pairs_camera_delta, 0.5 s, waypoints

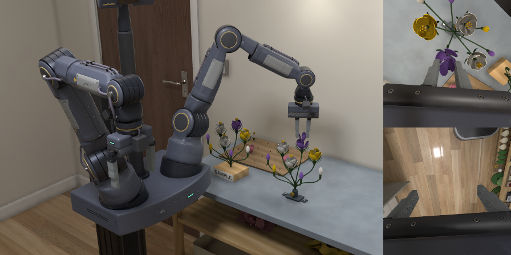R -147 120 1255, 4 93 36, 67 -30 68, 110. L 420 25 1874, 4 93 36, -98 -3 21, 27. Base. Camera 973, -4 -93 -36

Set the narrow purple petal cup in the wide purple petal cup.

R: position x=+0 y=+0 z=+0 rotation rx=+0.0 ry=+0.0 rz=-0.1 | L: position x=+0 y=+12 z=+4 grip=-1 | base forward=+0 left=+0 turn_left=+0.0
